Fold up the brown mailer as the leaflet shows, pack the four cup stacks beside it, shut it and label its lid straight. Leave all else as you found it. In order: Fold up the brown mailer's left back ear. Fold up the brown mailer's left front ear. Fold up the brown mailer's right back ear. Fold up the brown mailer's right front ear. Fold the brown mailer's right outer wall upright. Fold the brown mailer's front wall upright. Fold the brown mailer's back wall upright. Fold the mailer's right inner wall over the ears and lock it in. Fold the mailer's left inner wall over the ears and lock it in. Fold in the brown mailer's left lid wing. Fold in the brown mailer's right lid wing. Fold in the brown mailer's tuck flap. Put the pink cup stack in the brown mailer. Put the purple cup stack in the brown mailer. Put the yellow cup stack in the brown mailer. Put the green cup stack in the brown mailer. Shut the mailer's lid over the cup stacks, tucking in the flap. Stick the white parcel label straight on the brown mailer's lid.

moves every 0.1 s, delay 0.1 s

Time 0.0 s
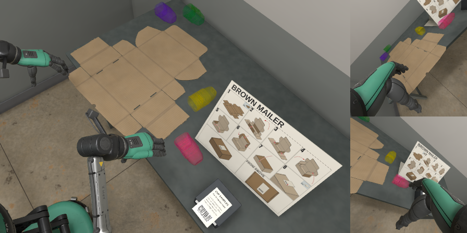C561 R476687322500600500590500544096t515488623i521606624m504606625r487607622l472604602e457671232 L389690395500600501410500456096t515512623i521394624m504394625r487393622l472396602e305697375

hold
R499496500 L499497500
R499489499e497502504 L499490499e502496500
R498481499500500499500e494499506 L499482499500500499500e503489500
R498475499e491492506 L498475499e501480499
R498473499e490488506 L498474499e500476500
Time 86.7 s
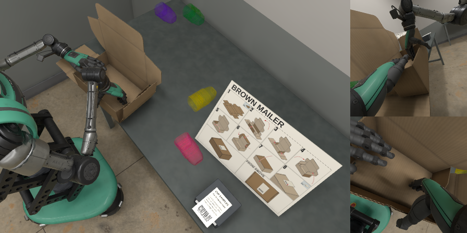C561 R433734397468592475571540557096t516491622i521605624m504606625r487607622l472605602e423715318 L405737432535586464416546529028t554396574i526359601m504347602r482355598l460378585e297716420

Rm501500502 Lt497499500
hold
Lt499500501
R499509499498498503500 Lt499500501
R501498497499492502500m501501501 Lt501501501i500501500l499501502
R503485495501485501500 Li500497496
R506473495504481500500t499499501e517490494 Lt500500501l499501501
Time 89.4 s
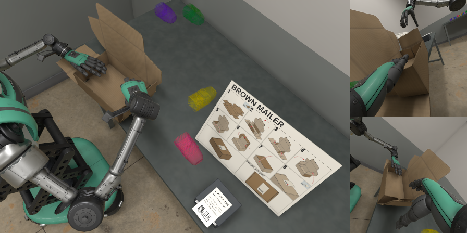C561 R465691370489597521462476589096t515488623i521605624m504607625r487607622l472605602e440691282 L405737432535586464416546529028t555396574i526359600m504347602r482355598l460378585e297716420

R535510484512487507500 Li501497497
R535510484512487507500 Li500501500l498501501
R532513486512487507500e513494516 Li501496495
R524524494511489506500e511495513 Lt501500500
R515538503509492506500e506502516 Ll498501501
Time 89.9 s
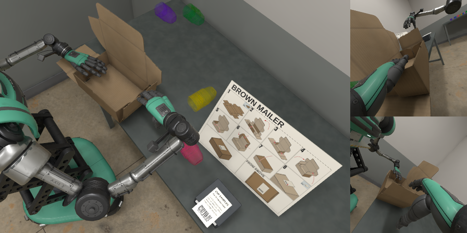C561 R481696362470587539447451570096t515488623i521605624m504607625r487607622l472605602e444692289 L405736432535586464416546529028t555396575i526361602m504347602r482355598l460377585e297716420

R506549510508494507500 Lt500500499
R501549513507495506500e500510521 L500509501
R499533510504497504500e501505512
R500513504 Lt502501500
Lt504502501
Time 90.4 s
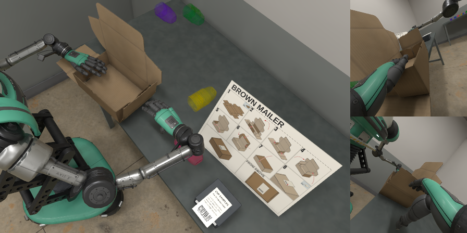C561 R483715366458578546447438557096t515488623i521605624m504607625r487607622l472605602e445695298 L405736432535586464416546529028t554396574i527360601m504347602r482355598l460377585e297716420

Lt503501501
R499499503499500499500
R491496512498499498500 Lt499500500
R482493521497499497500 Lt495498499i500497496l499501502
R477492526496499497500 Lt495498499
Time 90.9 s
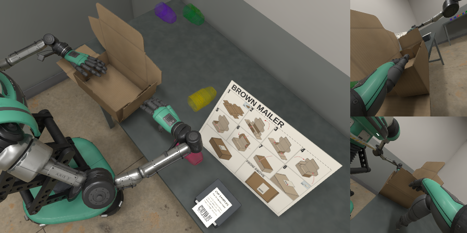C561 R481715369459580544445440558096t515488623i521605624m504607625r487607622l472605602e445695298 L405736432535586464416546529028t556396574i527360601m504347602r482355598l460377585e297716420

R476492527496499497500 Lt496498500
R476492527496499496500 Lt497499500l499503503
R477492527496499496500t500502501i500493501m500497500r500497500l500498501 Lt497499500l499504504
R477494526495499496500t500508501i500491501m500491500r500492500l500494503 Lt500501500
R477497526494499494500t500511501i500492501m500488500r500489500l500492504 Lt501501501l498501500
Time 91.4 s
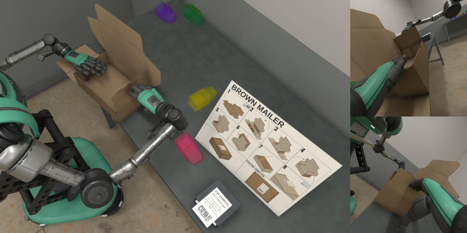C561 R468711382464586536440449562096t515489623i521601625m504605625r488605622l472603603e442698299 L405737432535586464416546529026t550394573i526360601m504347602r482355598l460379587e297716420

R478504523491499491500t500507500i500494500m500489500r500489500 Ll498500499
R480511521489500488500t500505500i500495500m500495500r500496500l501494503 Ll498499499
R484517517487500487500t500504500i500498500m500499500r500497500 Ll499500500
R487521513487500487500t500514501i499492501m500497500r500494500l501493503
R490521512491499486500t501526500i499486501m500493500r500493500 Ll499501501
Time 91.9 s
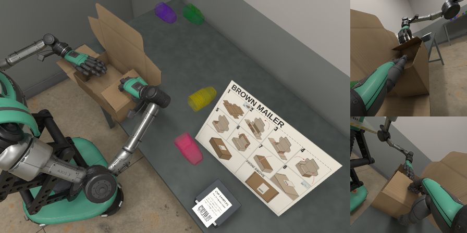C561 R458715392481596519432474569077t515501624i521593625m504593625r488594622l473594607e443698302 L405736432535586464416546529027t551395574i526359601m504347602r482355598l460377585e297716420

R490520511496498486500t501529498i499484500m500491500r500494500l500495501
R492518509500498486500t502533493i500480498m500488499r500494500l500494500
R495517507501499487500t502529490i500479496m500484498r500490500l500490500
R496519505502500489500t498491500i500501499m500496500r500494500l500495500
R497519503503500490500t499489502i500502500r500499500
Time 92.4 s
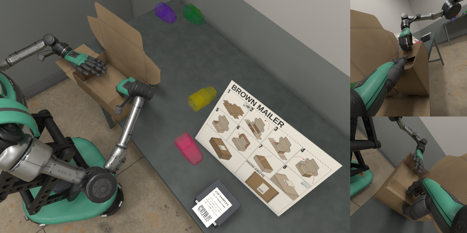C561 R456723395506599514427494568029t515530622i521572625m504576624r488581622l473582609e443699302 L405737432535586464416546529027t551395574i526359601m504347602r482355598l460377584e297716420

R498519501504500491500t500488503m500499502r500497500l500496500 Li500501500l499501502
R501514499504501491500m500496501r500492500l500494500 Li500497496
R502510497504501493500i500501500r500489500l500495500 Ll500502503
R503507497504500495500t500501500m500499500r500494500l500495500 Ll500503503
R503507498504500496500t501509499i500497500m500498499r500497500 Ll500504504
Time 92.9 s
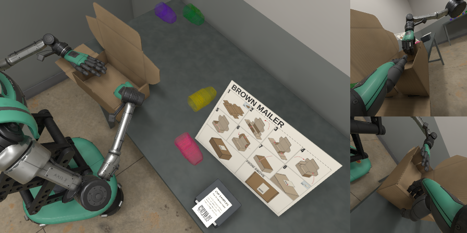C561 R455730395520596521427501569044t515517625i521577625m504575625r488572622l473576609e439700295 L405736432535586464416546529027t551395574i526360601m504347602r482355598l460376585e297716420

R503506498504500496500
R503506498504500496500i500496500 Li500501500l499500500
R504506498503500496500t500504499i500496500m500498500r500498500l500498500 Li501497496
R504507498503500496500t500503499i500496500m500497500l500497500 Ll498499499
R503507497503500497500t500504499i500496500r500498500
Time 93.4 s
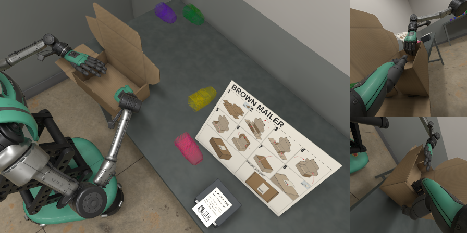C561 R456732394527592527427501569032t516526623i521574625m504573625r488570622l473572609e436700290 L405737432535586463416546529026t552395574i526361602m504347602r482355598l460377586e297716420

R503504498502500498500t500505499i500495499m500497500r500498500l500498500 Ll498500500
Rt500505499i500495499m501497500r500498499 Li500501500l499501501
Rt500505499i500494499m501496499r500497499l500499500 Li500497496
Rt500505499i500493499l500499500
Rt500505499i500493499m500495499l500498500
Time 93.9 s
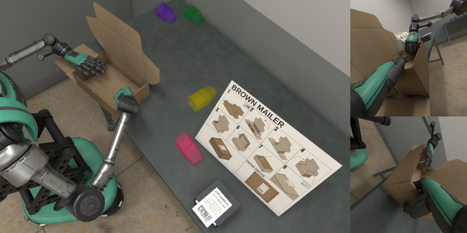C561 R456733394530591530427501568024t516533622i520573625m504571625r487568621l473570609e435700288 L405737432535586464416546529026t552395574i526361602m504347602r482355598l460377585e297716420

Rt500506499i500492499 L502509500l499501500
Rt501507498i500491499m500495499 L506509497t500501501i500501500
Rt501508498m500495499 L510508493i500497496l499501501
Rt500505499i500493499 L512507490t499500501l499501501
Rt500502500i500494499m500497500 L512505490t500500501l499500501
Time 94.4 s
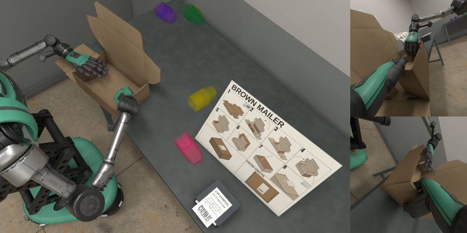C561 R456733394530591530427501568022t516533622i520572625m504570625r487568621l473568609e435700288 L407737430535586463416546529027t553396574i526361602m504347602r482355598l459377584e298716420

Rt500499500i500496499r500499500 L510498492l500501502
Rt500498500i501498500m500499500 L508490495t498499500
Rt500497500i501500500 L505479497t497499499i500501500l501500500
Rt500502500i500499500 L500473500t502500500i501497497
R501502499t502515496i500493499m501497500r500498500 L486480506501496498500t504501500
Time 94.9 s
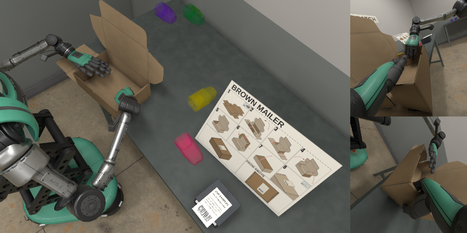C561 R457734394530591530427501569026t515529623i521571625m504569625r487567621l473568609e435700288 L411731427534586462416546528027t551395574i526361602m504347602r482355598l459377586e301717421

R502501498t502521493i500487497m501494498r500497499 L471490512503492497500t504501500l501500500
R502501498t502520493i500487497m501493498 L463495514503491496500i500500499e464489473
R502502498t502522492i499484496m500490497r500496499l500498500 L462496514503491496500t501500500i500500499e467488469
R502502498i499484496 L463496514504490496500
R503502497t502524491i499484496l500497500 L463497514504490496500i500497496
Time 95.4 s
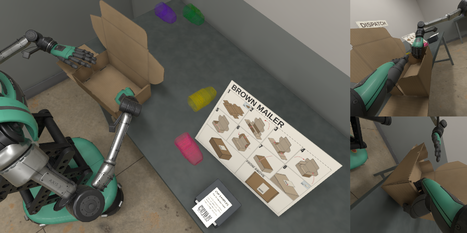C561 R458734393530591530427501568020t516533623i521568625m504567624r487565621l472567609e435700287 L395725434544585472415550519028t556396575i526360601m504347602r482355598l460377585e287712412

R503501497t503526490i500484496m500491498 L463496514504490496500t498499500
R503502497t503527488i500483495m501490497r501497499l500498500 L463496514503491496500
Rt503528488i500482495m501489497 L463496514503491496500t499500500
Rt503529487i500481494l500499500 L463497514504490496500t499500500e485481468
L462497514504490497500t501500500e480475474
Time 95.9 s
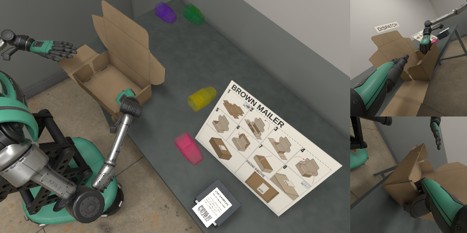C561 R458734392530591530427501568018t516534623i521567625m504566625r488564621l472564609e435699287 L377723441554583486417556508028t555396575i526360601m504347602r482355598l460377585e275704394

Rt503530486i499481494m500489496l500499500 L462496515504490497500e479471479
R501502500t503531485r500497499 L463496515503490496500e489477476
L466497514503491496500
L479498508502494498500
L492500503
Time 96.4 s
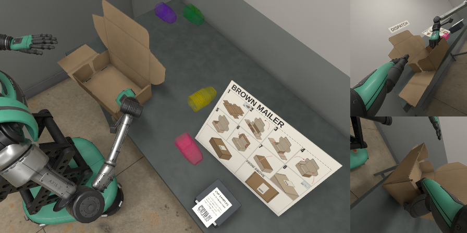C561 R459734392530591530427501568014t516536622i520565625m504564624r488563620l472563609e435699287 L358720449561579501421561498028t556396574i526360601m504347602r482355598l460377585e269693381

Rt503531485i500481493m501489496r500497500l500498500 L500501501500500500500
hold
L501500500
Rt503529486r500496499
hold
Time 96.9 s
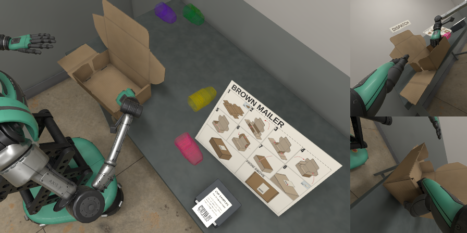C561 R459734392530591530427501568007t516540622i521562624m504562624r488562621l472561609e435700287 L358720449561579502421561497028t556396574i526360601m504347602r482355598l460377585e269693379

Rt503527486i499483494m500489497r500496499l500499500
hold
hold
hold
hold
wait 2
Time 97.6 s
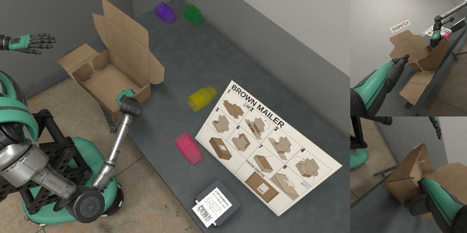C561 R458734392530591530427501568004t516540622i522560624m504560624r487560620l472560609e435700287 L358721449561579502421561497028t556396574i526360601m504347602r482355598l460377585e269693379

Rt503528486i498484494m501489496r501496499l500498500
hold
hold
Rt503528485i500483493l501497499
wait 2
R501504500t502522489i499487495m500491496r500497499l501499500
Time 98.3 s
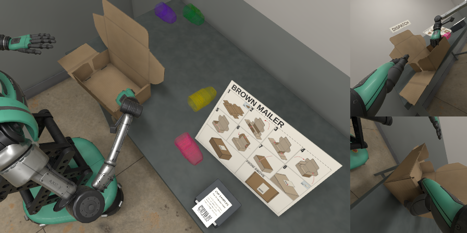C561 R458734392530591530427501568003t516541622i521559624m504559625r488559621l472559609e435699287 L358721449561579502421561497028t556396574i526360601m504347602r482355598l460377585e269693379

R501510499t501517493i499490497m500493497r500498500
R501516499t500514494i499492497m500494497
R501520499t500511496i500494498m500495498
R501522500t502511496m500496499r500499500
R502521500t503510497i500495499m500497500 L502500501
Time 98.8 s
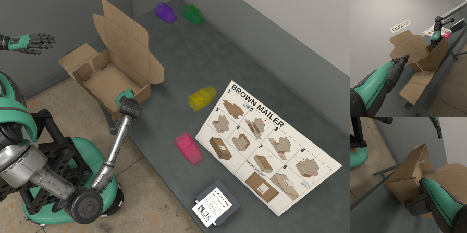C561 R458735392530590531427501568004t513540622i520559624m504559624r488559621l472559609e434700286 L357720449561579502421561497028t556396574i526360601m504347602r482355598l460377585e269693379

R502517499t504510497i500496499
R503518499499500501500t504509497
Rt504509498
Ri500497499
R503518500t504508498m501498499
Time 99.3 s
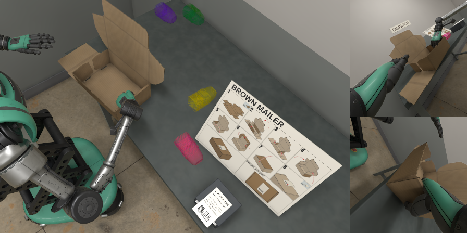C561 R458737392529591530427500569005t512539622i521558624m504559625r488559621l473558609e434700287 L357720449561579502421561497028t556396574i526360601m504347602r482355598l460377585e269693379

hold
R503517499
hold
hold
R503511499t502504499i500499500m500499500
R503507499t500501500i500499500m500499500
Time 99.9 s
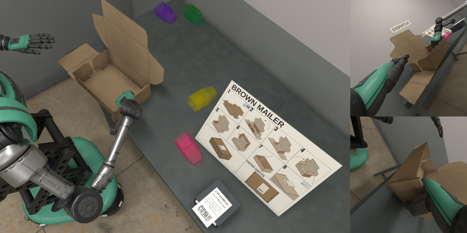C561 R458737392529591530428501569005t512538623i521558624m504559624r488559621l473558609e434700287 L357720449561579502421561497028t556396574i526360601m504347602r482355598l460377585e269693379

R503506500t500499500i500501500m500501500r500501500l500501500
Rt500498500i500502500m500502500r500502500l500502500
Rt500498500m500503500r500503500l500503500
R503504500t500497500i500503500m500503500r500504500l500504500
R503496501499500501500t501491500i500508500m500507500r500508500l499511500
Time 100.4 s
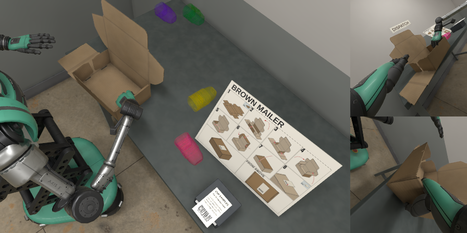C561 R458737392529591530427501569010t512536623i521561624m504561625r488561621l473560609e434700287 L357720449561579502421561497028t556396574i526360601m504347602r482355598l460377585e269693379

R502487503497501503500t502490501i500508501m500507500r500508500l500509500
R500478505496501504500t503492501l500508500
R498472505495501505500i500502501m500503501
R498466504493501507500t501498500
R499463504491501509500t501497500i500502500m500503500r500502500l500503500
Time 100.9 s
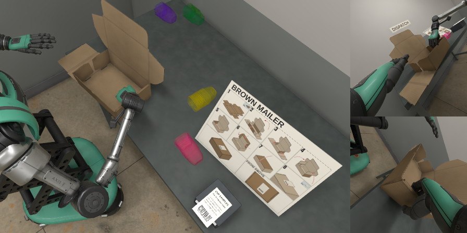C561 R458730393524594523428501570028t514526624i521569625m504569625r488570621l472571609e438699291 L358720449561579502421561497028t556396574i526360601m504347602r482355598l460377585e269693379

R498464506490502510500t500491500i500508500m500508500r500508500l500508500
R495469508491505511500t500486501i500513500m500513500r500513500l501512500
R489480511494511509500t500483500i500517500m500516500r500515501l500516499
R484492514496516506500t500482500i500518500m500517500r500517500l500516498
R481499515497518505500t500484500i500515500m500515500r500515500l500513497
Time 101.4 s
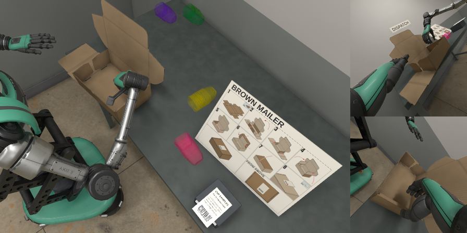C561 R455714396509599508435500576054t515513625i521581626m504581625r488582622l473584609e446696303 L358720449561579502421561497028t556396574i526360601m504347602r482355598l460377585e269692379

R481500516497518505500m500510500
R481501516497518504500r500505500l500504498
R482503516498517504500
R486515512499513503500
R491529507499509502500
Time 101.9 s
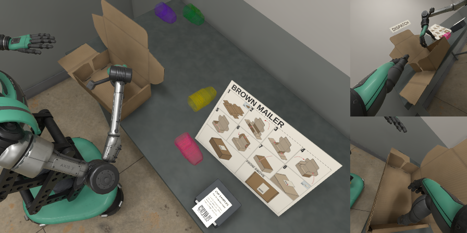C561 R445714404502600501462500593085t515497625i521596626m504596625r487597622l473596607e444699308 L358720449561579502421561497028t556396574i526360601m504347602r482355598l460377585e269693379

R496542503
R499548500
R500544499
R500535499
R500524500
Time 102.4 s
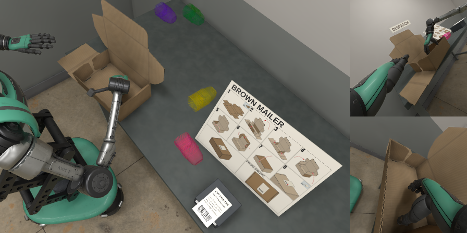C561 R443734406500600499470501595085t515497625i521596626m504597625r487597622l473595607e437704305 L358720449561579502421561497028t556396574i526360601m504347602r482355598l460377585e269693379

R499517500
R500510499
Rt501501500m499502501
hold
hold
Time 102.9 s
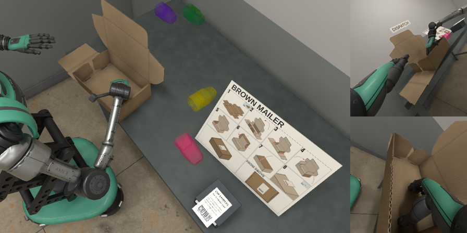C561 R442740407501600501470499595085t514496624i521596626m504595624r487597622l473595607e436706304 L357720449561579502421561497028t556396574i526360601m504347602r482355598l460377585e269692379

Rm499503501
R500511498
Rm499504502
Rt502502501
R501512498
Rm500505502
Rt503503501
Rt503503500m499506501
hold
Rm499507501 Lt503502501i500499498
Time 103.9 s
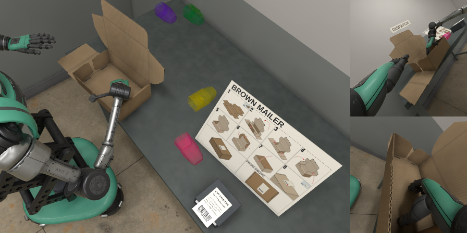C561 R443739406501600502469499595085t515496624i521596626m505595625r487597622l473595607e436706304 L357720449561579502421561497028t556396574i526360601m504347602r482355598l460377585e269693379

Lt518519511i499506506m500507506r500502502
R500512499 Lt521547530i497520516m500521516r502510510l502503504
Lt501576544i496529520m500537521r503518516l505507509
Rm498507501 Lt458591541i496521513m500533515r504529519l509514513
Rt503503501 Lt445574524i498515507m500525508r503522513l509515513
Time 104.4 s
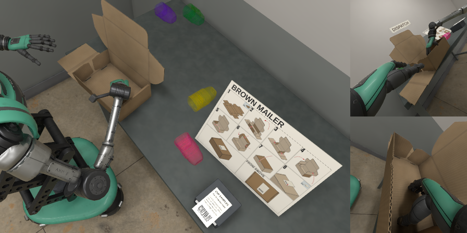C561 R443739406501600502469499595085t515496624i521596626m505596625r487597622l473595607e436706303 L357720449561579502421561497057t573451610i523385620m504374620r484368610l464381591e269693379

Rt503504501m498508501 Lt453543506m500514503r502516508
Lt477521497r501510504l503504503
Lt489508498
L498510500500496498500
Rt503504501m498509501 L493527497501490495500t497501499e518501469
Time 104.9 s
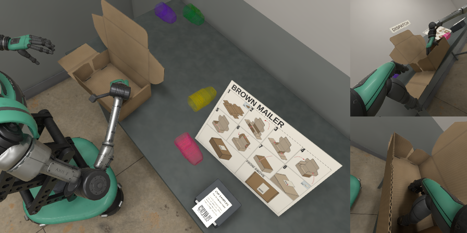C561 R443739406501600502469499595085t515496624i521596626m504596625r487597622l473595607e436706304 L357721449562579502421562497096t517511623i521396625m504394625r487392622l471395602e269693379

R500512499498501501500 L488540494502485492500e520496462
L487545493503483491500e515492469
Rm497509501 L487546494503482491500e514495477
L488545495502483491500e518503483
L494544496503484490500e521512491
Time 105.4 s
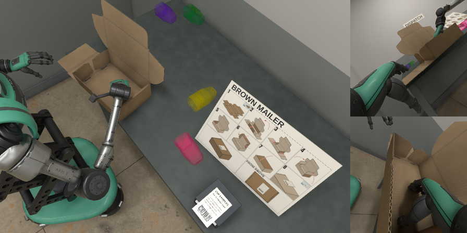C561 R443739406501600502469499595085t515496624i521596626m504597625r487597622l473595607e436705304 L351741447570568524436574479096t515512623i521396625m504394625r487392622l472395602e278691364

L503543499505486488500e523521500
Rt504504501 L511538504506489489500e521525509
L515529510505492492500e516523515
Rm498507501 L518518515503495495500e507518518
L519508519e499513520
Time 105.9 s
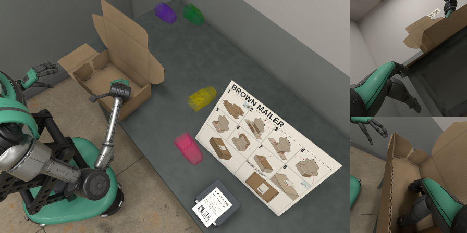C561 R443739406501600502469499595086t515497624i521596626m503598625r487597622l473595607e436706303 L354759450575551544457586474096t515512623i521396625m504394625r487392622l472395602e289701365

Rm499506501 L516497519500501501500e489505519
Rm499505501 L510485515500504501500e481497517
L506476511500508501500i500498499e480494513
L505470510500511500500
Rm499504501 L507466509500513501500
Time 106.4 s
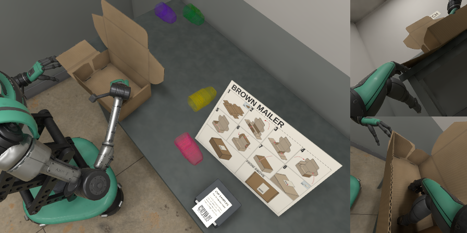C561 R443739406501600502470499595086t515496624i521596626m503599626r487597622l473595607e436706303 L360753457578550538455587478096t515512623i521397625m504394626r487392622l472395602e283703374

Rt504505501m499504500 L510465509499515502500m499499500
L514465507499517504500
Rm500503500 L516466505499518506500m500498499e478490533
L518467503499518507500e484493532
Rm500502501 L518467504499518508500e484491538
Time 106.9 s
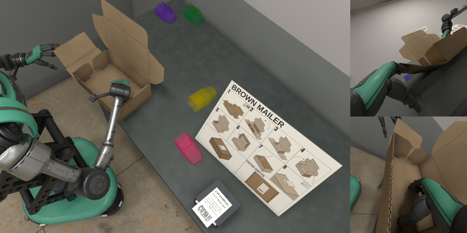C561 R443739407501600501470499595086t515496624i521596626m504599625r487597622l473595607e436706304 L366735458582556514445583492096t515512623i521399626m504394625r487392622l472395602e271698388

Rt504506501 L519468503499518508500
L521469501500519508500
Rm499501502 L523472499500519507500i500493498
L526475498501518507500i500492497m500501500
Rm499501502 L528478497501518507500i500492497e505483560
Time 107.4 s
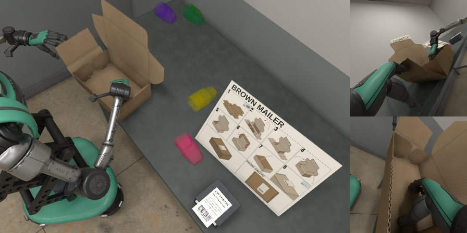C561 R443739407501600501470499595086t515496624i521596626m504599625r487597622l473595607e436706304 L376720457573567487434574512096t515512623i521398626m504393625r487392622l472395602e264692413

Rm499500502 L530480496502518507500i500493497
Rm500500501 L530483496502518507500
L529486495503518506500i501493497
Rt503507501m500500501 L528489494504517506500
L528491492504515507500i501493497
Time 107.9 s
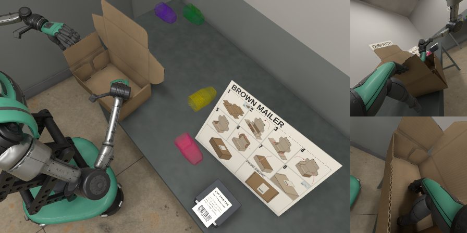C561 R443739407501600502470499595086t515496624i521596626m504598625r487597622l473596607e436706304 L390711452556577469434564538096t515512623i521395624m504394625r487392622l472395602e272683444

Rm499499502 L527493491505513508500t500494502i500501500m500504501r500503500l500502501
Rt503508502 L528495488507511509500t500488502i500509501m500510501r500509500l500506503e533497527
L530497485509510511500t500487502i500513501m500513501r500512500l500509504e537511519
Rm499498501 L529503481510506513500m500511500r500511499
Rt502505501m500500501 L526511481512502514500t501496502i500500501m500499500r500504500
